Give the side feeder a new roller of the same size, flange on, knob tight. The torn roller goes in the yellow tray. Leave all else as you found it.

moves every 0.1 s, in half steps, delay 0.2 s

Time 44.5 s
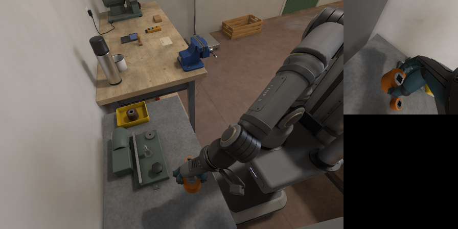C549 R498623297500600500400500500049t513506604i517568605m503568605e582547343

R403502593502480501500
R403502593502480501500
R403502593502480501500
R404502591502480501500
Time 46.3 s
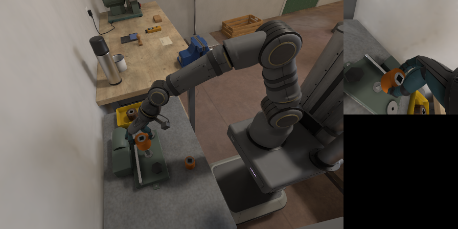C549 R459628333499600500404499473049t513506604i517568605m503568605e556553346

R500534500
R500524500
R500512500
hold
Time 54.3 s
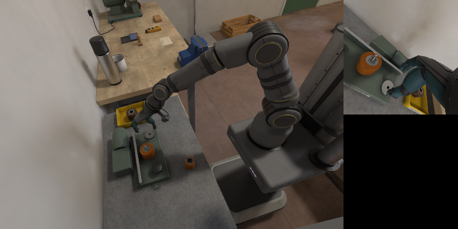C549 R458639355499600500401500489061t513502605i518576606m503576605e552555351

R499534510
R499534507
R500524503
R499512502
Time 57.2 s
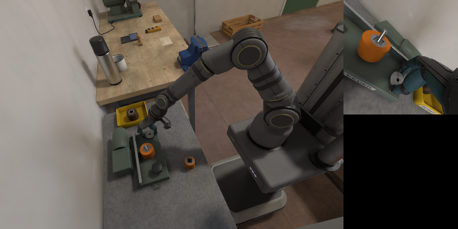C549 R458654357500600500401500489035t513513605i518560606m504561605e546559357

R499424502
R500398497
R500390476t501519496i499488497
R501402448t501521496i499487497m501492498
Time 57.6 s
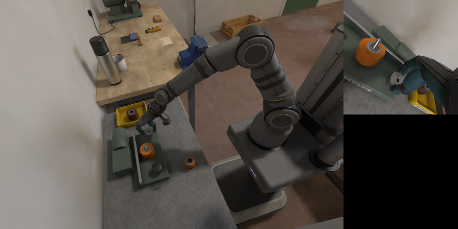C549 R458640356500600500401500489034t513513605i518559605m503560605e551556353

R500438409t501522495m501491497
R501476389i500486496
R501508395
R500522421m500491497
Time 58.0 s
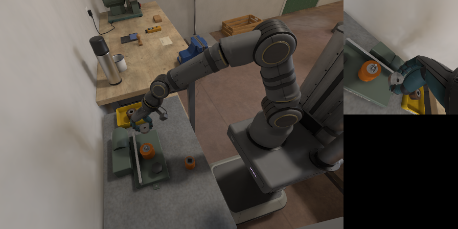C549 R459630344500600500401500489034t513513605i518559605m503560606e556552346

R500518457
R500510482
hold
hold
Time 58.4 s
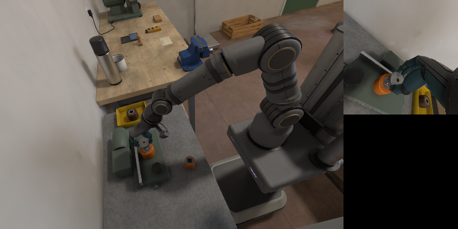C549 R459633333500600500401500489034t513513605i519558605m503560605e555553343

hold
R497506500
R497514500
R497518500
R499514502
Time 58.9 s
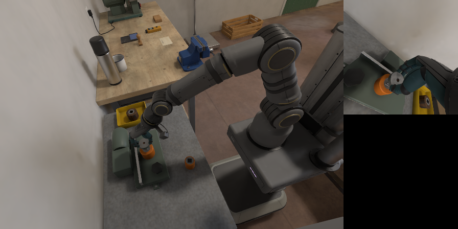C549 R459634333500600500401500489034t513513605i519558605m503560605e555553343

R500508500
hold
R500500500
hold
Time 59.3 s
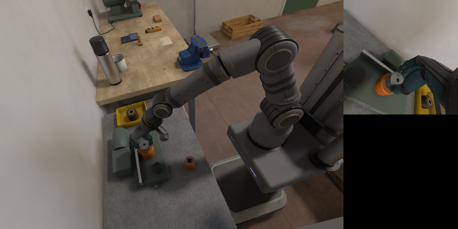C549 R458636333500600500401500489034t513513605i519558605m503560605e554554343

hold
R500512500
R500524500
R500530500
R499524502
R500514500
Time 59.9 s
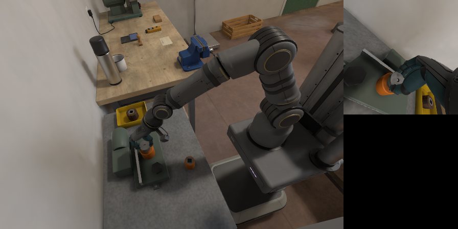C549 R458639333500600500401500489034t513513605i519558605m503560605e552554343

hold
hold
hold
R499502502t501517497i499490498m501493498
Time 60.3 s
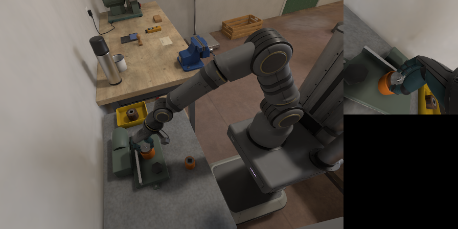C549 R458642333500600500401500489034t513513605i519558605m503560605e551555343

R499502502500498500500t500506499i499497499m500498499
Rt500499500i500501500m500501500
Rt500499500i500501500m500501500
Rt500499500i500502500m500502500
Rt500498500i500502500m500503500
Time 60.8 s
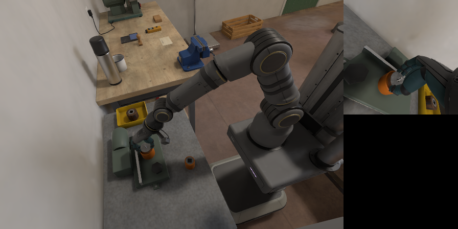C549 R458642333500600500401500488038t513510605i519560605m503561605e551555343

Rt500495500i500507500m500507500
R500496500t500490500i500513500m500512500
R500476500t500492500i499513500m500511500
R500454500t500497500
R504440493500490500500
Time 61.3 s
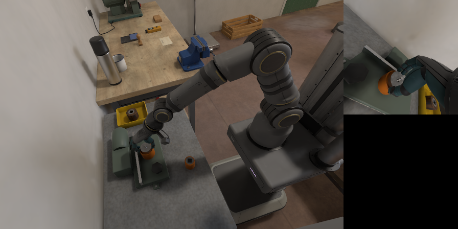C549 R458642333500600500401500488054t513504605i519570606m503571606e552555343

R509444484500476500500
R515464476500464500500
R518482473500460500500
R518496470500458500500
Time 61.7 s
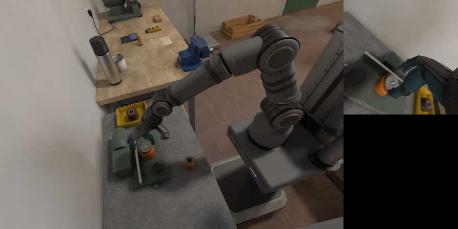C549 R460632331500600500402500480060t513503605i518576605m503575605e556553345

R517500472500456500500
R517502472500456500500
R517502472498456499500
R518502470498456499500
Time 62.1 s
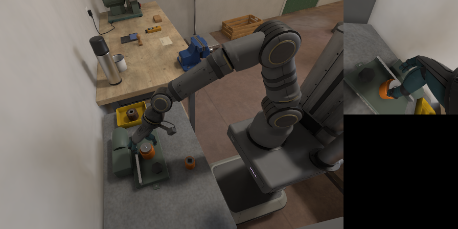C549 R463631326500600500411500455060t513503605i518576605m503575605e556553348

R518504470500456500500
R518504470500458500500
R518508470500458500500
R517518472498458499500
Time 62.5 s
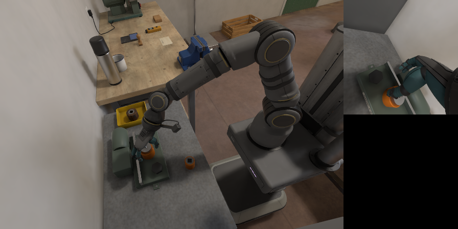C549 R467632320500600500428500431060t513503605i518576605m503575605e554553350

R517530475500458500500
R511546481500470500500
R506554490500482500500
R503542497
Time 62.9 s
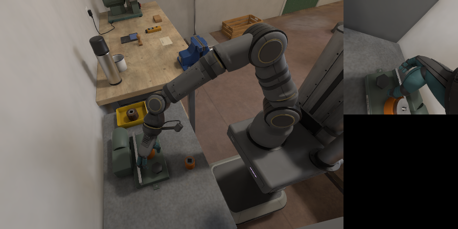C549 R469635316500600500445500416060t513503605i518576605m503575605e550556352

hold
R500504500
hold
hold
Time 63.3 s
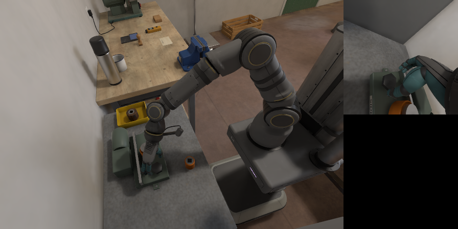C549 R470642315500600500450500414060t513503605i518576605m503575605e548558353

R500516500500502500500t500505500i500495500m500495500
R502534501500504500500
R502546501t500505500i500495500m500495500
R502542501500504500500t500504500i500495500m500495500
R502528501t500504500i500495500m500495500
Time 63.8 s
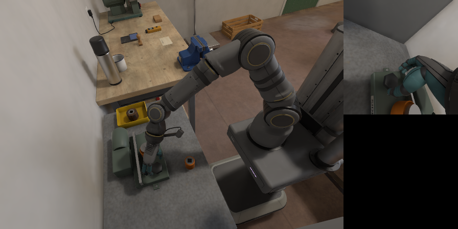C549 R470645315500600500448500414052t513507605i518571605m503571605e546559354

R500512500t500504500i500495500m500495500
R500502500t500504500i500495500m500494500
Rt500504500i500495500m500494500
Rt500504500i500495500m500494500
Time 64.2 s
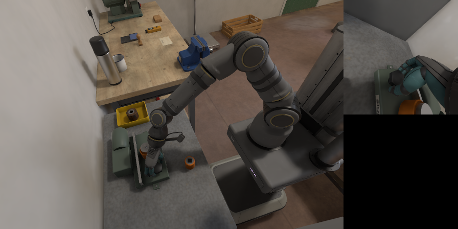C549 R470650315500600500447500415041t513511605i518565605m503565606e545560354

Rt500499500i500495500m500499500
Rt500504499i500498499m500498499
Rt500513498i500494498m501496498
Rt501521496i500490498m501494498
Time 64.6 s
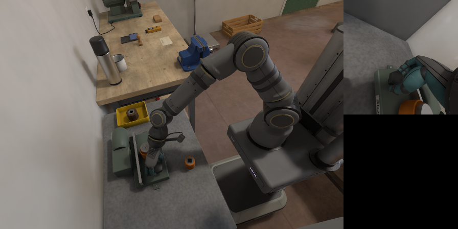C549 R470650315500600500447500415038t513511605i518561606m503562606e545560354

Rt501522496i500488498m500493498
Ri499487497m500492498
Rm500491498
hold
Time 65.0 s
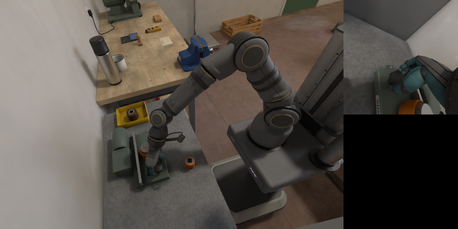C549 R470650315500600500447500415035t513514604i518561605m503561605e545560354

R500494500t502521495i500487497
R500474500
R499446502
R499414502
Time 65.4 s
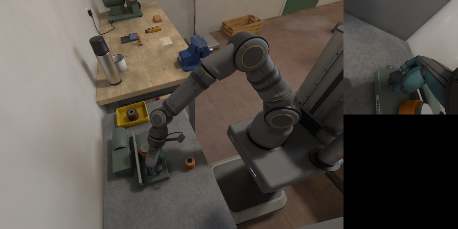C549 R470650315500600500447500415034t513514604i517561605m503561606e545559354

R498394506
R487398524
R471416549500502500500
R454452577498504499500
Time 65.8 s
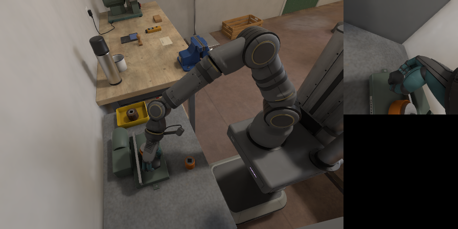C549 R470635315500600500447500415034t513514604i518561605m503561606e552555352

R447484591498506499500
R453512581500506500500
R466524558
R482520530
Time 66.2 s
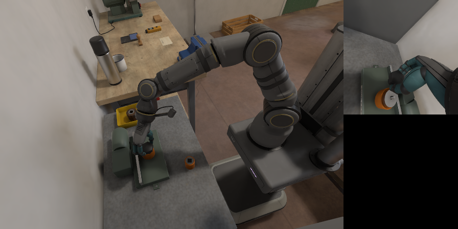C549 R462627328500600499445500416034t513514604i518561605m503561606e548558356

R492510512500502500500
hold
hold
hold
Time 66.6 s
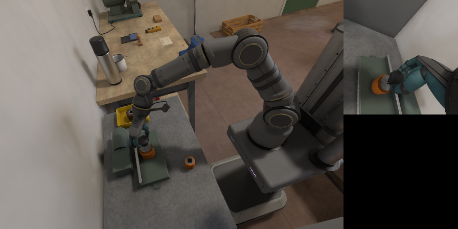C549 R459630334500600500444500417034t513514604i518561605m503561606e546560357

R500506497
R498512496
R498514496
R498512499
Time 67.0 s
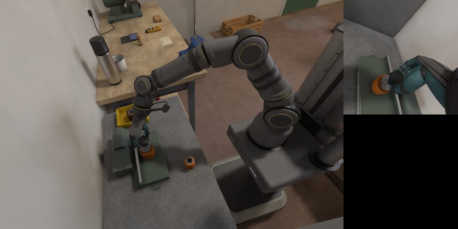C549 R459631333500600500444500417034t513514604i518561605m503561606e546560357

R500508500
hold
hold
hold
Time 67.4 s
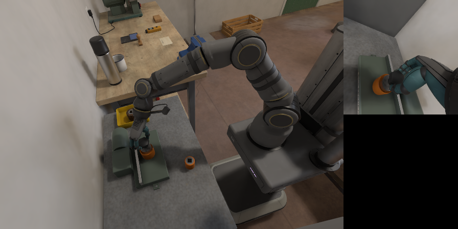C549 R459632333500600500444500417034t513514604i518561605m503561606e545560357

R500504503
R500510503
hold
R502504501500504500500
R502502501500526500500
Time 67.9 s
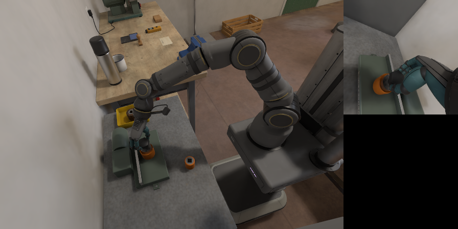C549 R459634333500600500444500417034t513514604i518561605m503561606e545560357

R502502501500554500500
R502502501500582500500
R502502501501596498500
R502502501501602498500
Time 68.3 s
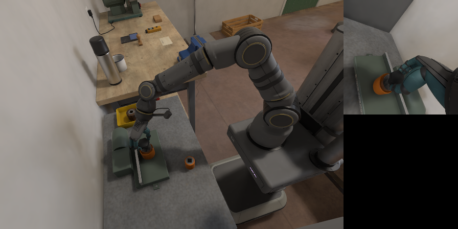C549 R459634333500600500424500435034t513514604i518561605m503561606e549557354

R502502501500602500500
R503502500500602500500
R503502500500598500500
R503498500500574500500
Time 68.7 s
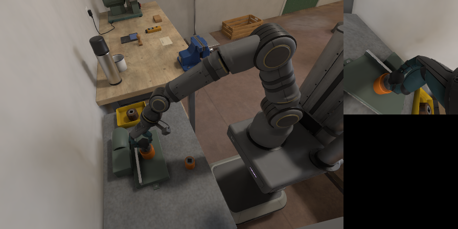C549 R459634334500600500400500491034t513515604i518562605m503562606e555553342

R503494500502542501500
R503492500
hold
hold
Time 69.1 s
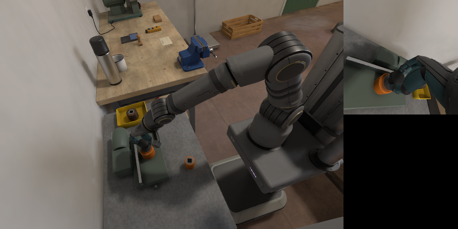C549 R459634334500600500403500524034t513515604i518562605m503562606e556554333

R503496500t502517497i500487497
R502498501t501508499i500494499m500496499
R495498503t500499500i500501500m500501500
R483498501
R469498486500496500500t500499500i500502500m500502500
